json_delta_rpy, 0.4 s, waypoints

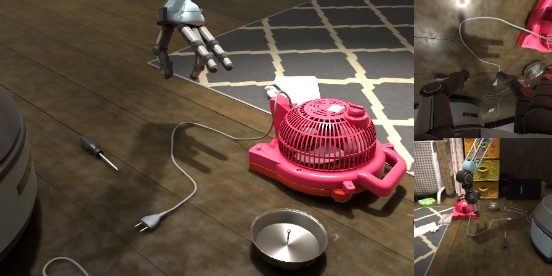R 641 287 206, -1 -34 -94, 70 -67 24, 59, tips 0 -42 176, 30 125 157, 0 41 178, -30 124 157. Camera 544 -824 707, 12 84 -53, 99 -14 1

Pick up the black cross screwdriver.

{"arm": {"position": {"x": 70.7, "y": -13.7, "z": 15.4}, "rotation": {"roll": -1.9, "pitch": 5.3, "yaw": 24.7}, "thumb": {"thumb_x": 0.0, "thumb_y": -0.4, "thumb_z": 0.1}, "index": {"index_x": 0.0, "index_y": -0.6, "index_z": -0.1}, "middle": {"middle_x": 0.0, "middle_y": 0.3, "middle_z": 0.0}, "ring": {"ring_x": 0.0, "ring_y": -0.1, "ring_z": 0.1}}}
